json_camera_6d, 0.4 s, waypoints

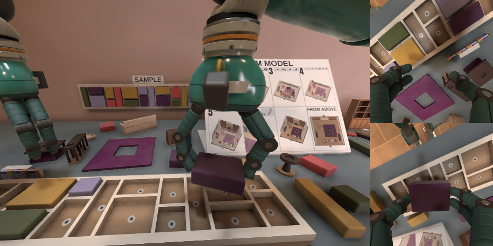R 50 62 203, 0 94 34, -95 -10 29, 68, tips 0 -45 145, 12 40 147, -12 40 146. L -295 38 263, 1 94 34, -83 -18 53, 70, tips 0 44 146, 12 -43 147, -12 -43 146. Base. Camera 228, 0 -94 -33
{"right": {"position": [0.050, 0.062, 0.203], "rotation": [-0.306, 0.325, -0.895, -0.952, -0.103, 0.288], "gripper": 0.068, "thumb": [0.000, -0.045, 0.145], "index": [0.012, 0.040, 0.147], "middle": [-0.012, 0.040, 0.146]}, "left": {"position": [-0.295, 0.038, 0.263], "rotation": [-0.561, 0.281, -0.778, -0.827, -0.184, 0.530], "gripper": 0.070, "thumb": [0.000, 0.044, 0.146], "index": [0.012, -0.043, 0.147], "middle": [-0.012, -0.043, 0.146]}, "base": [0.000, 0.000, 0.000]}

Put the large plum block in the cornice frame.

{"right": {"position": [-0.073, 0.080, 0.180], "rotation": [0.001, 0.340, -0.940, -1.000, -0.003, -0.002], "gripper": 0.053, "thumb": [0.000, -0.028, 0.143], "index": [0.012, 0.025, 0.145], "middle": [-0.012, 0.026, 0.144]}, "left": {"position": [-0.295, 0.038, 0.263], "rotation": [-0.561, 0.281, -0.778, -0.827, -0.184, 0.531], "gripper": 0.070, "thumb": [0.000, 0.044, 0.146], "index": [0.012, -0.043, 0.146], "middle": [-0.012, -0.043, 0.147]}, "base": [0.000, 0.000, 0.000]}
